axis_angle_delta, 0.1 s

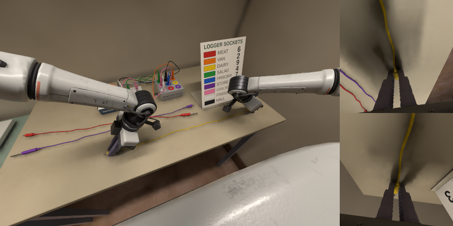R 383 -556 867, 0 -71 -70, 100 -1 0, 11. L 387 125 867, 0 62 -79, -100 0 0, 12. Base. Camera 142 -26 1303, 61 -22 -76, -34 -94 0

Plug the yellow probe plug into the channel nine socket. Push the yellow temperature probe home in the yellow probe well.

right position: 0.2 0.6 0.1; rotation: 0.76 -0.44 0.48 0.4; gripper: 0.0
left position: 0.0 -0.1 0.5; rotation: -0.93 0.37 -0.04 0.3; gripper: 0.0
base: 0.0 0.0 0.0
